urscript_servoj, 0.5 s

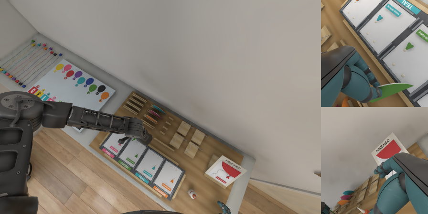R joints -37 55 -81 87 62 99 48, -23 -251 145, 63 76 -13, 77 -64 -1, 96, tips 16 -12 123, 24 106 124, 6 106 126, -10 40 66. L joints 77 34 -126 113 61 -47 -36, 325 122 98, 33 35 -88, 50 72 47, 0, tips 15 -37 125, 17 -52 126, 7 -44 68, -10 -41 61. Torso joints 676. Base. Head 3 69. Camera 216 2 874, 36 2 -93, 4 -100 0
servoj([-0.6464, 0.9523, -1.4175, 1.5222, 1.0869, 1.7339, 0.8416]) # right
rq_move(0) # right
set_thumb([0.016, -0.012, 0.123]) # right
set_index([0.024, 0.106, 0.124]) # right
set_middle([0.006, 0.106, 0.126]) # right
set_ring([-0.010, 0.040, 0.066]) # right
servoj([1.3373, 0.5870, -2.1999, 1.9656, 1.0677, -0.8276, -0.6336]) # left
rq_move(255) # left
set_thumb([0.015, -0.037, 0.125]) # left
set_index([0.017, -0.052, 0.126]) # left
set_middle([0.007, -0.044, 0.068]) # left
set_ring([-0.010, -0.041, 0.061]) # left
set_torso([0.676])
set_base([0.000, 0.000, 0.0000])
set_head([0.0449, 1.2015])

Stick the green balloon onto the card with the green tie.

set_thumb([0.015, -0.012, 0.123]) # right
set_middle([0.006, 0.106, 0.125]) # right
set_ring([-0.010, 0.040, 0.065]) # right
servoj([1.1589, 0.6827, -2.2319, 2.1579, 0.5510, -1.0544, -1.1639]) # left
rq_move(254) # left
set_thumb([0.015, -0.042, 0.123]) # left
set_index([0.018, -0.046, 0.124]) # left
set_middle([0.007, -0.044, 0.069]) # left
set_base([0.000, 0.000, -0.0002])
set_head([0.0429, 1.2011])
